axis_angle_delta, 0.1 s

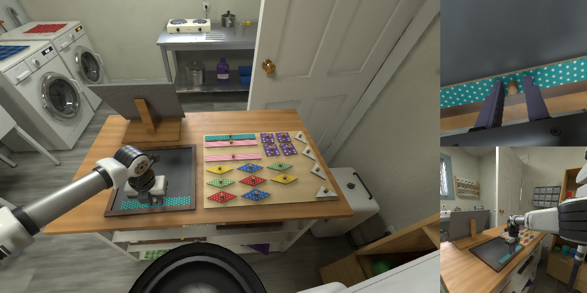R 577 109 847, 1 0 -100, -20 -98 0, 26. Base. Camera 246 -22 1430, 65 -19 -74, -28 -96 0

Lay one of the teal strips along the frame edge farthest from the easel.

position: 0.0 0.0 0.3; gripper: 2.6
